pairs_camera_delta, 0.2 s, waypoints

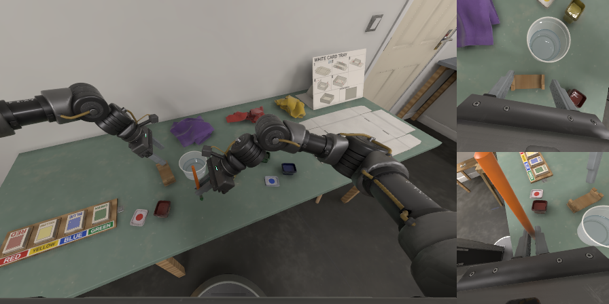R -93 119 552, -71 59 38, -26 -72 65, 10. L -261 9 676, 39 51 76, 31 71 -63, 74. Base. Head 0 48. Camera 641, 0 -67 -74

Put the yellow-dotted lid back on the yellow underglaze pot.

R: position x=+0 y=+0 z=+0 rotation rx=+0.1 ry=-0.4 rz=-0.3 grip=-10 | L: position x=+0 y=+0 z=+0 rotation rx=+0.1 ry=-0.2 rz=-0.3 | base forward=+17 left=-2 turn_left=-13.3
